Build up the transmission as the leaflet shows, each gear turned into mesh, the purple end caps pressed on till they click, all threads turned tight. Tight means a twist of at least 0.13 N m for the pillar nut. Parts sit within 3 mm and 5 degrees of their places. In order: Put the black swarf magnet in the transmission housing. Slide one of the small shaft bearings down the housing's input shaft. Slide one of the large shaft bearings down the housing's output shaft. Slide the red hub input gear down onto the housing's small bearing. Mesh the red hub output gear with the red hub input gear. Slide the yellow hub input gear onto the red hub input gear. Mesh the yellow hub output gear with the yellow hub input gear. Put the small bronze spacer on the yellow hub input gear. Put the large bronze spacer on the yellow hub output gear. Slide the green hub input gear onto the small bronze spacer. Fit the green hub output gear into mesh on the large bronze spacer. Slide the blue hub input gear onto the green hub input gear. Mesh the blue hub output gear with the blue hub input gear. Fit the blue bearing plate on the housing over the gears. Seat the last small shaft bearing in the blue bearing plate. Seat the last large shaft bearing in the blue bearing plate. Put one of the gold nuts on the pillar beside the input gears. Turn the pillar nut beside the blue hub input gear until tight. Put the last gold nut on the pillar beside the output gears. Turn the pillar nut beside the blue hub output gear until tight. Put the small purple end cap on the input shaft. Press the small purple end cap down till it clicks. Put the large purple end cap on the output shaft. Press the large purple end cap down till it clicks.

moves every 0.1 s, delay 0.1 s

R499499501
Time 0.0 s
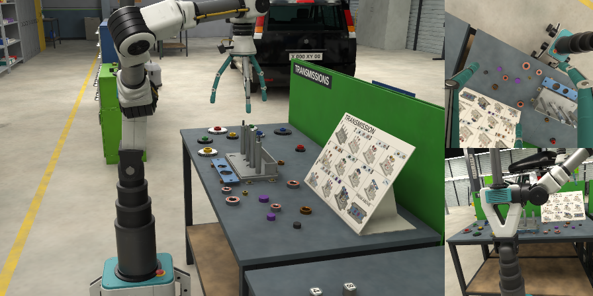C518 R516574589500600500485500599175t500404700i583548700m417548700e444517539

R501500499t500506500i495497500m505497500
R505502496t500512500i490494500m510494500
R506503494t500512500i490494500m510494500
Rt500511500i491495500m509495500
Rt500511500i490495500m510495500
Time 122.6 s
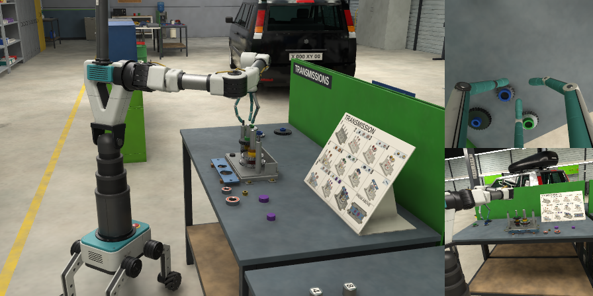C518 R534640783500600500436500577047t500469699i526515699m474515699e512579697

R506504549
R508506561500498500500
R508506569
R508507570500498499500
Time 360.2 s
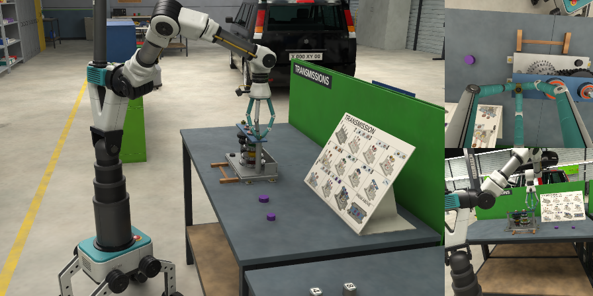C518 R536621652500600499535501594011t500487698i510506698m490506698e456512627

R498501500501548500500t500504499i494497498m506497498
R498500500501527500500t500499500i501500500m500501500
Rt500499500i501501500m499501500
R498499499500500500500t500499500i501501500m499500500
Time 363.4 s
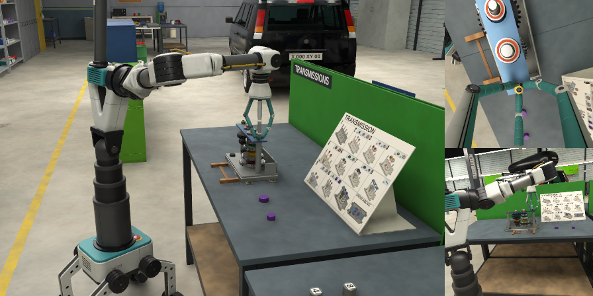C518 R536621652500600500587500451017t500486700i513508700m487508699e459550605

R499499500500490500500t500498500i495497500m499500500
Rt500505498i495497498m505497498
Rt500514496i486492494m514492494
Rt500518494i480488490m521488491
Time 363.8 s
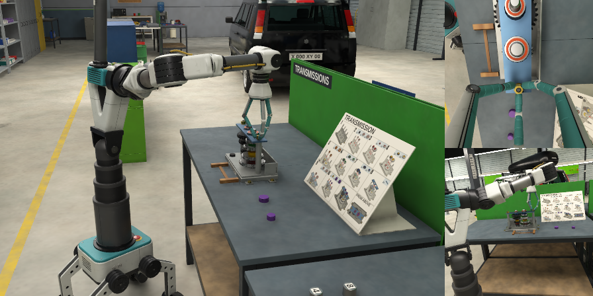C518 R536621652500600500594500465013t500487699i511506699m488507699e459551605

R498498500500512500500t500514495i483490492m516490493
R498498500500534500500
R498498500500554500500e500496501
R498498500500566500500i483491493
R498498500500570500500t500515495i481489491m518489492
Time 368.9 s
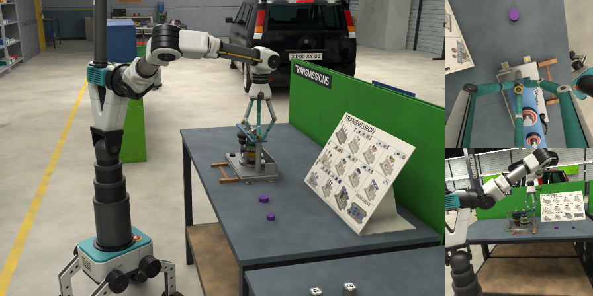C518 R536621652500600500411499546025t500481699i517509700m484509699e456530613

R498498500500429499500
R498499500499429500500
R499499501499429500500
R499499500499429500500
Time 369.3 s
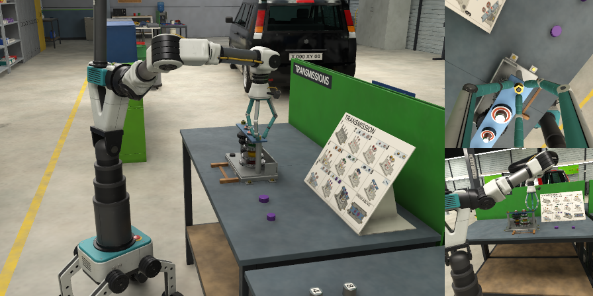C518 R536621652500600500405500468025t500481699i517509700m484509699e457537609

R498498501500429500500
R498498500500428500500
R498498500500428500500e504520494
R499499500500428500500
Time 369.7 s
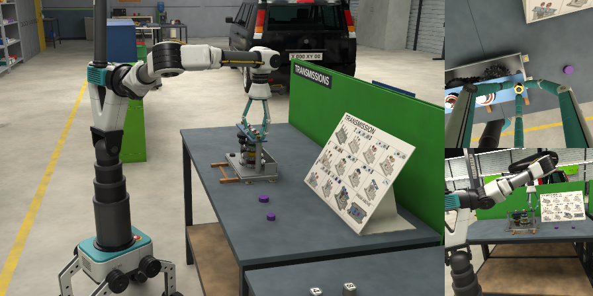C518 R536621652500600500457500409025t500481699i517509700m484509699e457542608

R498499500500429500500
R498499500500429500500
R498498501500429500500
R499498501500429500500t500504500i495497500m504498500
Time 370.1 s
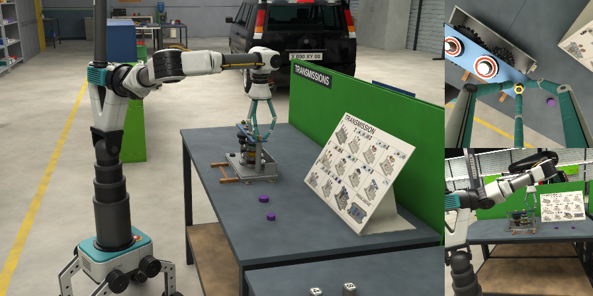C518 R536621652500600500536500407025t500481699i517509700m484509699e458547606

R499499500500429500500
R498499500500441500500t500504500i495497500m504498500
R498499500500462500500t500504500i499500500m504497500
Rt500504500m504497500
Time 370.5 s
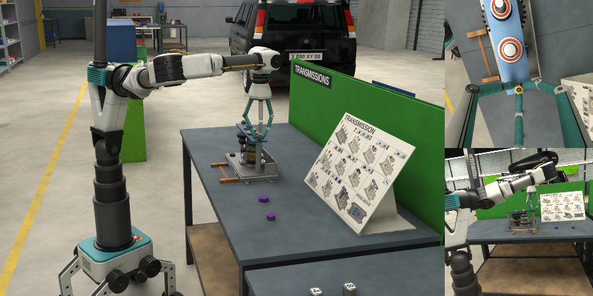C518 R536621652500600500590500456016t500485699i513507700m487508700e459550605

Rt500499500i498499499m501499500
Rt500506498i489493496m510495496
Rt500512495i482489492m517491492
R498498501500504500500t500513495i482490492m517490492
R498498501500522500500e503502501
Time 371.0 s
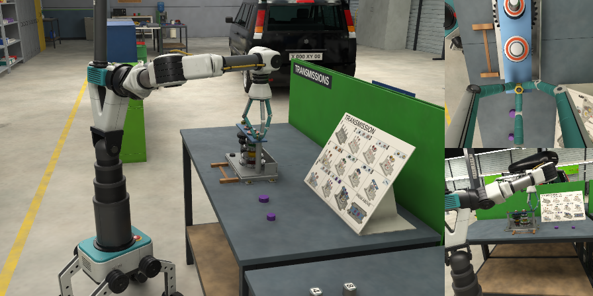C518 R536621652500600500593500464012t500487699i511506699m489506699e459551605

R498498501500544500500
R499498501500561500500i483490493
R498498500500569500500
R498498500500571500500
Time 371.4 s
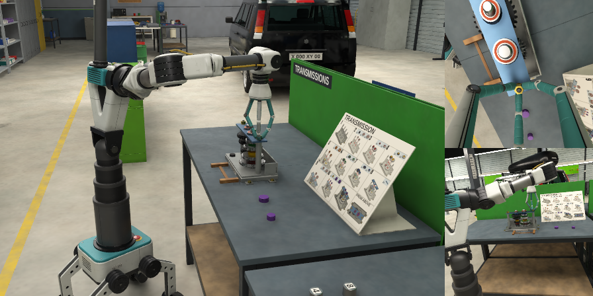C518 R536621652500600500573500432012t500488698i511507699m489506699e459550605

R498498500500571500500e500492503
R498498500500571500500
R498498501500571500500t500512496i481490492m517490493
R498498501500571500500t500511496i482491493m516491493
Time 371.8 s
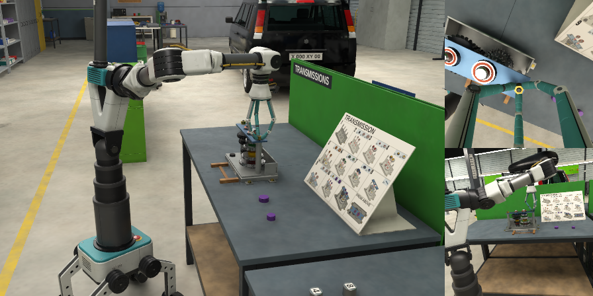C518 R536621652500600500503500400012t500488698i511506699m489506699e458546606

R498498501500571500500
R498498500500572500500e500488505
R498498500500572500500t500512496i481490492m517490493
R498498500499572500500i482491493m516491494
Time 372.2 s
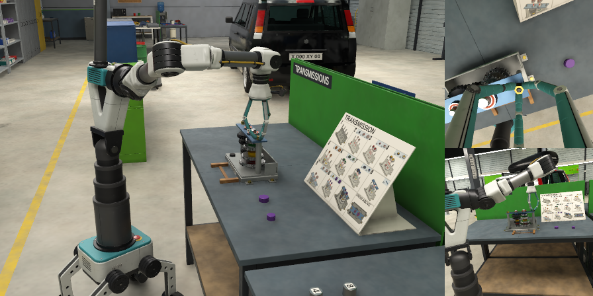C518 R536621652500600500430500429012t500488698i511506699m489506699e457541608

R498498500499571500500
R498498500499571500500t500511496
R498498500500571499500t500513495i480490491m518490492
R498498500500572499500t500511496i483491493m516491493e500484509
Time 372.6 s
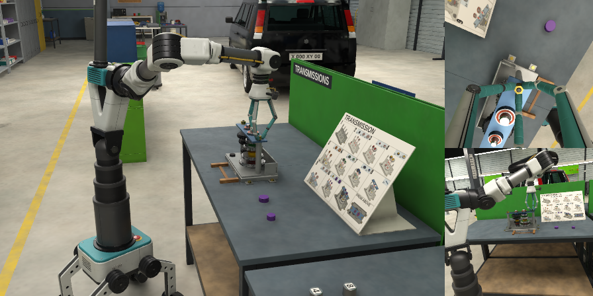C518 R536621652499600500400499501012t500488698i511506699m489506699e457535611

R498498500500572499500
R498498500500571500500
R498498500500571500500
R498498501500571500500
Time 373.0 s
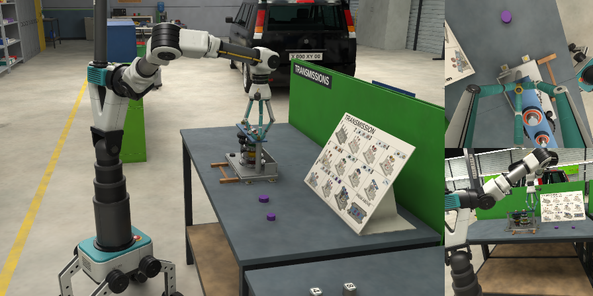C518 R536621652500600500432500573012t500488698i510506699m489506699e456528614

R498498500500571500500t500513496i482490493m518491493
R498498500500571500500i481489492m519490492
R498498500500571500500t500514495i480489491m520489491
R498498500500572499500t500515494i479488490m522488490
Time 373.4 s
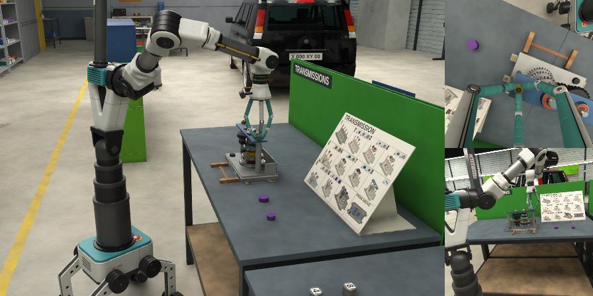C518 R536621652500600500505500600012t500488698i510506699m489506699e456520620

R498498500500568499500t500512496i483490493m517491493
R498498500500549499500t500504499i494496498m506497498
R498498500500527500500t500499500i501500500m499500500e504496507
Rt500498500m499500500
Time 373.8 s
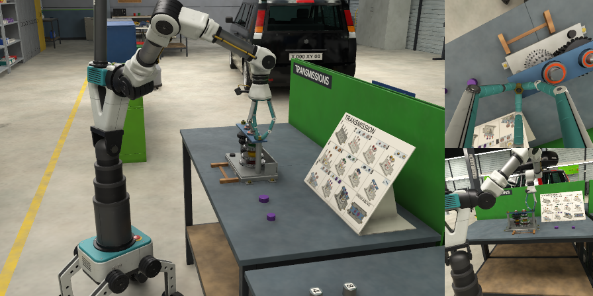C518 R536621652500600500572500569012t500488698i510507699m488506699e456511629

R499498500t500498500i501501500m499501500
Rt500498500i502501500m499501500
Rt500497500i503502500m497501500
Rt500498500
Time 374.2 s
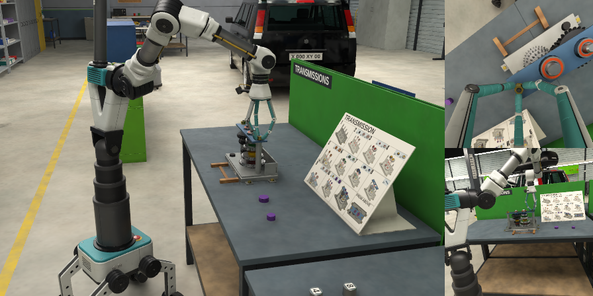C518 R536621652500600500578500563017t500485699i513508700m486507700e456511629

Rt500498501i503501500m498501500
Rm499501500
Rt500499501m499501500
Rt500499500
R498499500500497500500m500501500
R498499500500478500500
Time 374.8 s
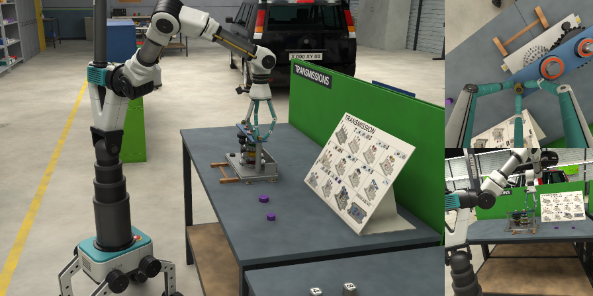C518 R536621652500600500578500563025t500481700i516510700m483509700e456511629

R498498500500456500500
R498498500500439500500
R499498500500432500500
R499499501500429500500
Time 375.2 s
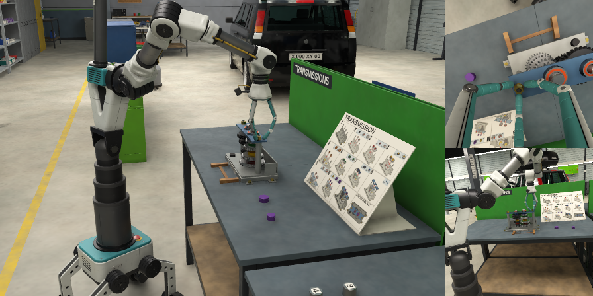C518 R535621652500600500541500591025t500481699i517510700m483510700e456517623

R499499501500429500500
R498499500500429500500
R498498500500429500500e504532479
R498498500500429500500
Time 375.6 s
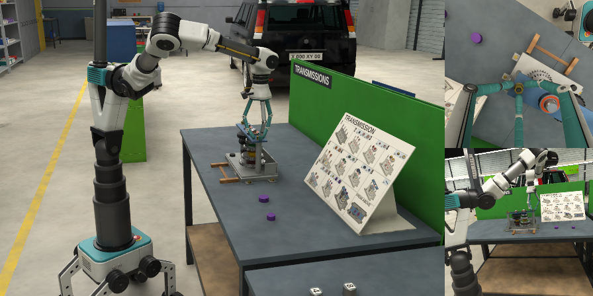C518 R536621652500600500472500596025t500481699i517510700m483510700e456523618

R499498501500429500500
R499499500500429500500
R499499501500429500500
R498499500500428500500
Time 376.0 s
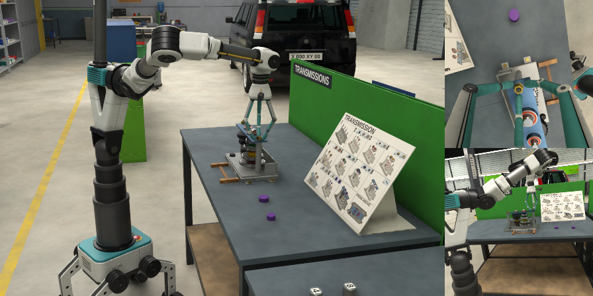C518 R536621652500600500411500546025t500481699i517510700m483510700e456532612

R498498500500428500500
R499498500500429499500
R499498500500429499500
R499499501500429500500
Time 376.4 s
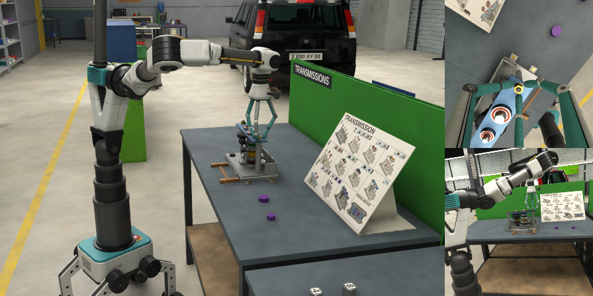C518 R536621652500600500409500459025t500481699i517510700m483510700e457540608

R498499500500429500500e505521494
R498499500500429500500
R498498500500429500500
R498498500500428500500
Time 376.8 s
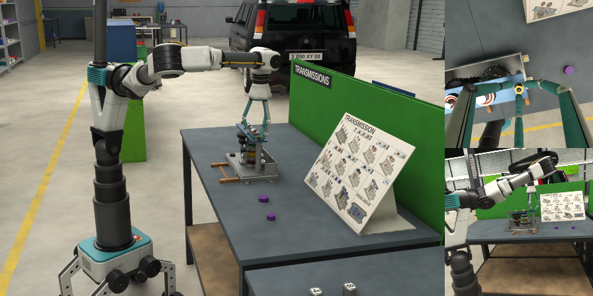C518 R536621652500600500457500410025t500481699i517510700m483510700e458544607

R499498501500428500500
R499499501500429500500
R499499500500429500500t500502500i497498500m503498500
R498499500500429500500t500505500i495497500m505497500
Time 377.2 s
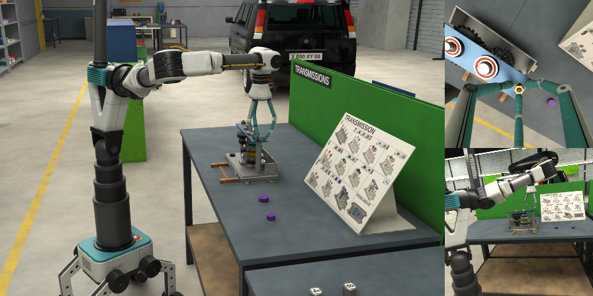C518 R536621652500600500536500407025t500481699i517510700m483510700e459548606

R498498500500432500500e504513498
R498498501500451500500t500505500i495497500m505497500
R499498501500473500500t500505500i499500500m501500500
R498498500500490500500t500501500i498499499m502499499
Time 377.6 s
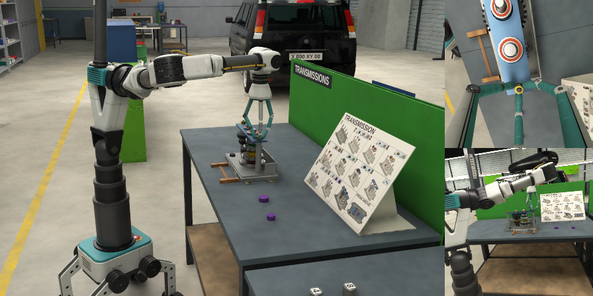C518 R536621652500600500590500456016t500486700i513507700m487507700e459551605

Rt500507497i490494495m512493495
R499499500t500514494i481489492m520488491
Rt500513495i482490493m518490492
R498498501500512500500m518490492
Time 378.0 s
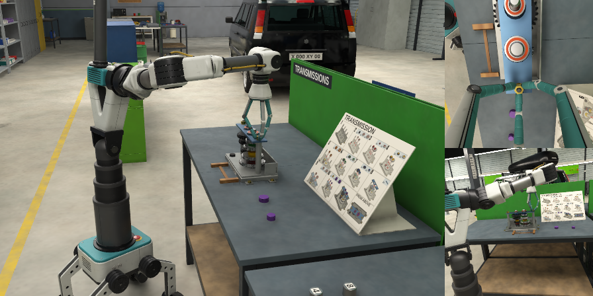C518 R536621652500600500593500464012t500488699i511506699m489506699e459552605

R498498500500534500500t500513495
R498498500500554500500i482490492m519489492
R499498500500566499500i481489492
R499498500500570499500t500514495i480489491m519488491e500493502
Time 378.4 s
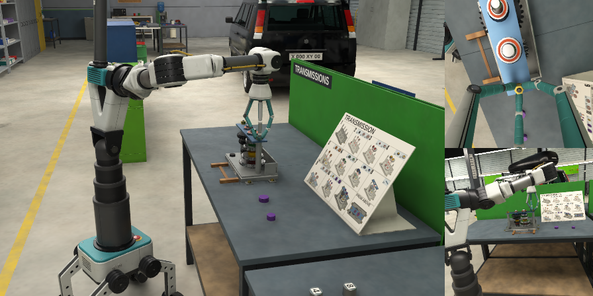C518 R536621652499600500573500432012t500488699i511506699m490507699e459550605

R498498500500571500500m520488491
R498498500500571500500i479489491
R498498500500571500500t500515494m521487491
R498498500500571500500i478489491
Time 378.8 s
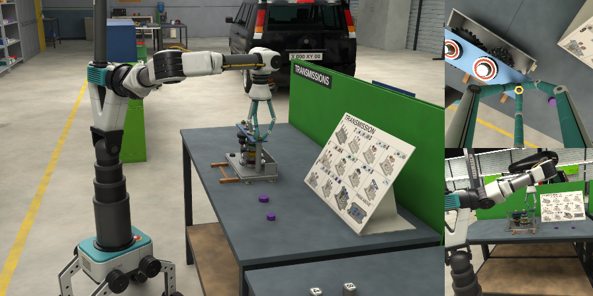C518 R536621652500600500513500401011t500488699i511506699m489506699e458547606

R498498500500572500500t500516494m521487490
R498498500500572500500t500517494i476488490m523486490e500489505
R498498500500572500500i476488489m523486489
R498498500500571500500t500518493
